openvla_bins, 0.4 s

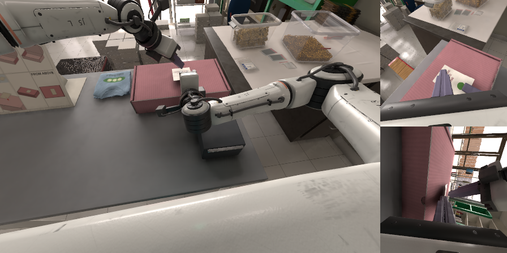R -23 -178 512, -15 -61 78, -5 -79 -62, 0. L -39 -249 546, 41 2 91, 77 53 -36, 0. Base. Head -10 56. Camera 1218, 0 -56 -83

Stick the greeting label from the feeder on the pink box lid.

128 128 128 128 128 128 0 129 129 129 128 128 128 8 128 128 128 128 128
